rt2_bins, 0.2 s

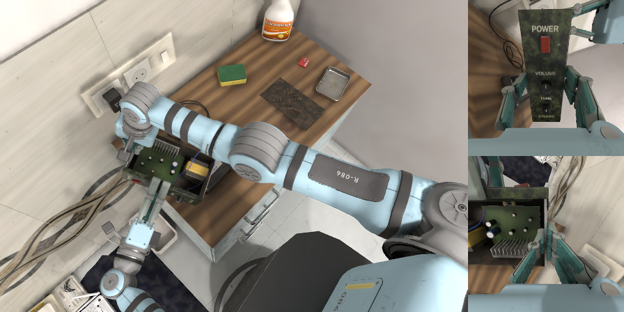R 620 -88 214, 25 15 -96, 90 33 28, 3. L 517 -45 172, 35 -93 -4, -28 -15 95, 65. Camera 247 53 952, 20 -34 -92, -80 -59 4

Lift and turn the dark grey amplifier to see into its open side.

0 128 128 128 128 128 128 255 128 129 128 128 128 128 138
